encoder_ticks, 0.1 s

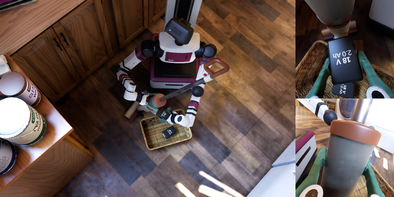R joints 12 45 125 108 -69 -40, 405 -138 319, 13 95 -28, 99 -15 -5, 94. L joints 59 -4 30 -134 96 -106, 468 -79 188, -36 -56 -75, -84 55 -1, 66. Torso joints 51. Camera 1020 -201 2190, -32 0 -95, -3 100 1
2183,2556,3469,3278,1267,1596,94,2714,2006,2391,519,3145,846,66,51

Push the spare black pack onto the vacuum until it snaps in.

2175,2571,3471,3285,1273,1592,85,2715,2008,2395,521,3149,848,57,51
